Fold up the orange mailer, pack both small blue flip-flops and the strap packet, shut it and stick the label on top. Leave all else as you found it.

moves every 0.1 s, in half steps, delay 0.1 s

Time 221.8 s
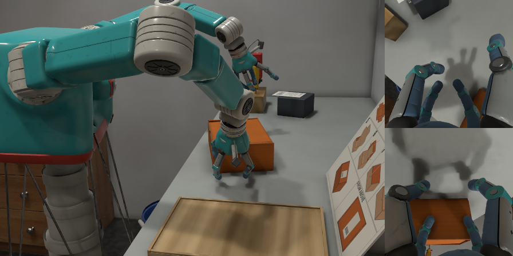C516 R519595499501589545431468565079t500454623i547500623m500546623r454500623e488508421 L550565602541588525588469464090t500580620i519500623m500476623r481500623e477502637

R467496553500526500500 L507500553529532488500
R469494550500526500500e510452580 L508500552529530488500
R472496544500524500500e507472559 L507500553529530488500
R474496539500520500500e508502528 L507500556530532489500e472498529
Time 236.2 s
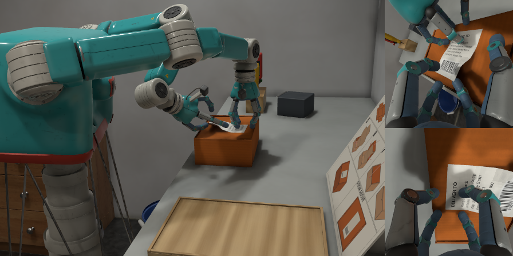C516 R535583547500600500446500584048t500471623i529500623m500532623r474500623e491518490 L506575540566550556562505422090t500580620i527500622m500476623r484500624e488508568

Ri501500500m500498500r492500502 L475460566488516508500e481402558
Rr492500502 L496466581491512508500e483422575
Rm500497500r491500502 L513474591495508506500r501500500
L524478595498506506500
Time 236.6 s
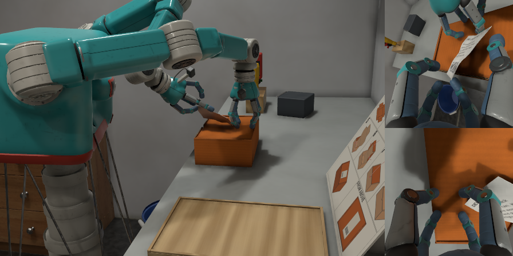C516 R535583547500600500446500584047t500471623i530500623m500531623r473500623e491518490 L501567553570558543552500415090t500580620i527500622m500476623r488500621e485488580

R498500499r490500502 L529480594499506504500
R497480500m500497500 L533480593497506503500
R492462501m500499500r491500502 L537482588497506503500e469492624
R480462501r501500500 L541482586499506502500e462500620
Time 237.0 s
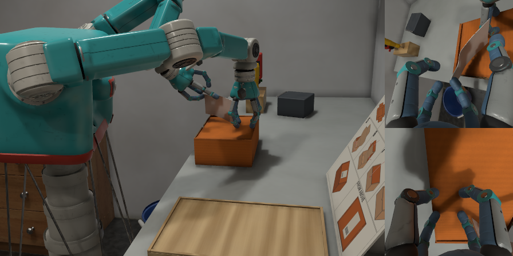C516 R535581546500600500446500584045t500470623i530500623m500529623r466500624e491517489 L507563574569561538548500412090t500580620i527500622m500476623r489500621e481482606

R469476502m500501500r505500499 L548484585500506503500
R460486503r506500499 L555484583500506503500
R455494503 L558484580
R454496505r503500499 L559484578500504500500
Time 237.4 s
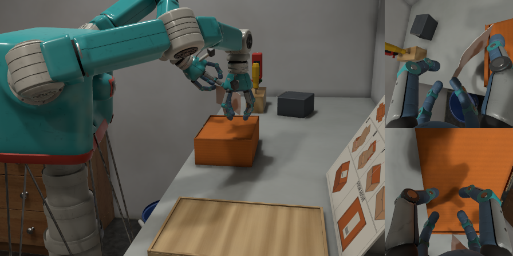C516 R529576547500600500446500584045t500470623i530500623m500529623r468500624e492510485 L518560593570563534544500410090t500580620i527500622m500476623r489500621e471482631

R459496504 L561486579499506502500
R477496502 L559486581
L552486569499504502500
L528492538
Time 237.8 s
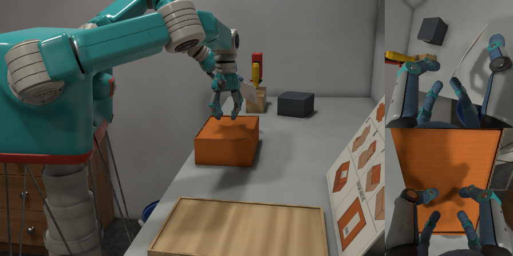C516 R521576548500600500446500584046t500470623i530500623m500530623r470500623e492507483 L532557611570564532541500409090t500580620i527500622m500476623r489500621e461484645

L506496511
R497498500
hold
hold
